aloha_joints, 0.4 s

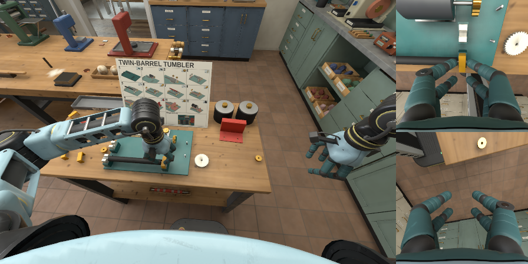R joints 91 96 -87 135 -88 92 -128, 326 -342 175, 0 0 -100, 98 -21 0, 35, tips 19 -26 131, 19 26 131, -19 26 131, -19 -26 131. L joints 58 51 -70 131 -109 100 -15, 348 155 102, 0 3 -100, 1 -100 -3, 16, tips 18 16 130, 19 -17 131, -19 -16 131, -19 16 130. Torso joints 773. Base. Camera 125 5 583, 58 5 -81, 8 -100 0
[1.013, 0.892, -1.217, 2.279, -1.903, 1.745, -0.266, 0.15, 0.018, 0.016, 0.130, 0.019, -0.017, 0.131, -0.019, -0.016, 0.131, -0.019, 0.016, 0.130, 1.583, 1.673, -1.524, 2.358, -1.531, 1.611, -2.240, 0.31, 0.019, -0.026, 0.131, 0.019, 0.026, 0.131, -0.019, 0.026, 0.131, -0.019, -0.026, 0.131, 0.773, 0.000, 0.000, 0.000]

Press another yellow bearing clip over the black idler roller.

[1.008, 0.962, -1.188, 2.298, -1.873, 1.727, -0.286, 0.17, 0.018, 0.017, 0.131, 0.019, -0.018, 0.131, -0.019, -0.017, 0.131, -0.019, 0.017, 0.130, 1.583, 1.673, -1.523, 2.360, -1.531, 1.611, -2.239, 0.31, 0.019, -0.025, 0.131, 0.019, 0.026, 0.131, -0.019, 0.026, 0.131, -0.019, -0.026, 0.131, 0.773, 0.000, 0.000, 0.000]
